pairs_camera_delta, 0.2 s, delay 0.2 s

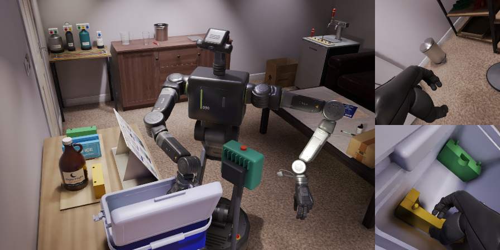R -22 360 1298, 30 77 56, -88 45 -15, 22, tips 14 28 124, 24 65 125, 6 65 125, -10 43 56, -22 42 51. L 531 422 1507, 0 87 49, -3 -49 87, 40, tips 15 -19 125, 24 -74 125, 7 -75 125, -10 -40 66, -22 -39 59. Base. Camera 1817, 0 -87 -49

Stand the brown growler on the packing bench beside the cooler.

R: position x=-1 y=-2 z=-1 grip=+3 thumb thumb_x=+0 thumb_y=-1 thumb_z=+0 index index_x=+0 index_y=+1 index_z=+0 middle middle_x=+0 middle_y=+1 middle_z=+0 ring ring_x=+0 ring_y=+0 ring_z=+0 little little_x=+1 little_y=-1 little_z=+1 | L: position x=+0 y=+0 z=+0 grip=-1 index index_x=+0 index_y=-1 index_z=+0 middle middle_x=-1 middle_y=+0 middle_z=+0 ring ring_x=+0 ring_y=+0 ring_z=+0 little little_x=+0 little_y=+0 little_z=+0 | base forward=+0 left=+0 turn_left=+0.0
